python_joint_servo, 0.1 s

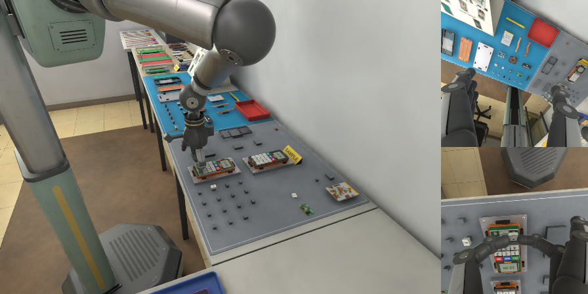R joints 67 70 -114 131 -57 -35 72, 268 -306 35, 1 0 -100, 34 94 0, 10, tips 0 -16 129, 23 95 136, 0 12 130, -23 95 135. L joints 130 4 -125 74 -72 47 -115, 595 52 429, 0 0 -100, 0 -100 0, 126, tips 0 76 145, 23 -74 147, 0 -74 147, -23 -74 147. Torso joints 882. Base. Camera -113 -866 557, 54 63 -56, 76 -65 0
right.servo_j([1.176, 1.225, -1.990, 2.282, -0.993, -0.604, 1.249])
right.gripper.move(0.010)
right.move_thumb(0.000, -0.016, 0.129)
right.move_index(0.023, 0.095, 0.136)
right.move_middle(0.000, 0.012, 0.130)
right.move_ring(-0.023, 0.095, 0.135)
left.servo_j([2.267, 0.069, -2.187, 1.291, -1.253, 0.813, -2.009])
left.gripper.move(0.126)
left.move_thumb(0.000, 0.076, 0.145)
left.move_index(0.023, -0.074, 0.147)
left.move_middle(0.000, -0.074, 0.147)
left.move_ring(-0.023, -0.074, 0.147)
torso.move(0.882)
base.move(0.000, 0.000, 0.000)

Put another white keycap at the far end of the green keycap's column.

right.servo_j([1.168, 1.222, -1.991, 2.269, -0.979, -0.605, 1.235])
right.gripper.move(0.007)
right.move_thumb(0.000, -0.015, 0.128)
right.move_middle(0.000, 0.010, 0.129)
right.move_ring(-0.023, 0.095, 0.136)
